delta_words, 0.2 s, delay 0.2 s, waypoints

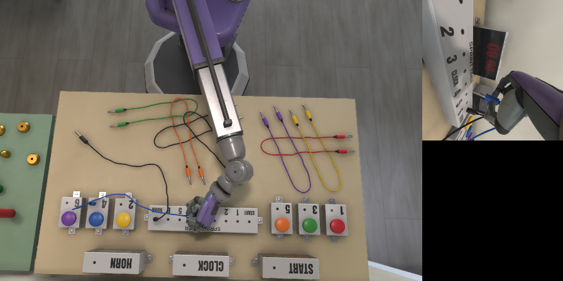R -79 1007 -3, -87 49 -6, 6 -2 -100, 0, tips 18 36 105, 19 57 103, 7 32 70, -7 29 64, -17 31 56. Base. Camera 1120, 0 97 23, 100 0 0

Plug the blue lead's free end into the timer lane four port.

R right 4 down 13 near 10 tipnear 1 tipleft 7 open 1t503523481i505478481m500500500r500499499l500500500
